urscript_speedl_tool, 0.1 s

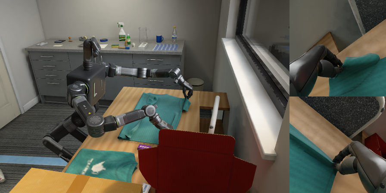R 102 845 1102, 0 100 0, 97 -1 -24, 0, tips 15 38 125, 22 52 126, 8 51 126, -13 47 122, -28 49 109. L 306 810 1567, 0 100 -1, -97 0 24, 0, tips 16 -38 125, 22 -51 126, 4 -47 125, -13 -47 122, -28 -49 109. Base. Camera 879, -2 45 89, 100 4 0

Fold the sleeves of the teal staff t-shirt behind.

speedl(in_tool([0.003, -0.024, -0.031, -0.24, 0.04, 0.06]), a=5) # right
rq_move(253) # right
set_thumb([0.000, 0.000, 0.000]) # right
set_index([0.000, 0.000, 0.000]) # right
set_middle([0.000, 0.000, 0.000]) # right
set_ring([0.000, 0.000, 0.000]) # right
set_little([0.000, 0.000, 0.000]) # right
speedl(in_tool([0.003, 0.076, -0.089, 0.24, 0.03, -0.01]), a=5) # left
rq_move(255) # left
set_thumb([0.000, 0.000, 0.000]) # left
set_index([0.000, 0.000, 0.000]) # left
set_middle([0.000, 0.000, 0.000]) # left
set_ring([0.000, 0.000, 0.000]) # left
set_little([0.000, 0.000, 0.000]) # left
set_base([0.000, 0.000, 0.00])
